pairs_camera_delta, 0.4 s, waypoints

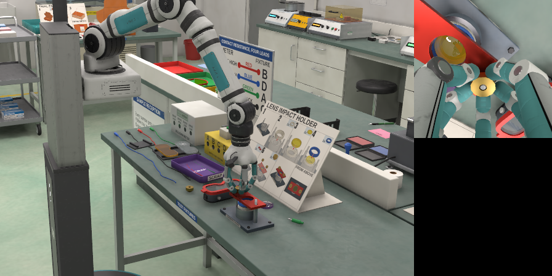R 104 160 1932, -1 95 32, -26 -31 91, 23, tips 0 -20 147, 18 -7 147, 12 16 147, -11 15 147, -18 -6 148. Base. Camera 861, 2 -95 -32

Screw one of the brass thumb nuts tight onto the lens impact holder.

position x=+0 y=+1 z=+0 rotation rx=-0.3 ry=+45.8 rz=+15.7 grip=-18 thumb thumb_x=+0 thumb_y=+24 thumb_z=-14 index index_x=-30 index_y=+11 index_z=-23 middle middle_x=-20 middle_y=-26 middle_z=-23 ring ring_x=+18 ring_y=-26 ring_z=-23 little little_x=+32 little_y=+10 little_z=-24 | base forward=+0 left=+0 turn_left=+0.0
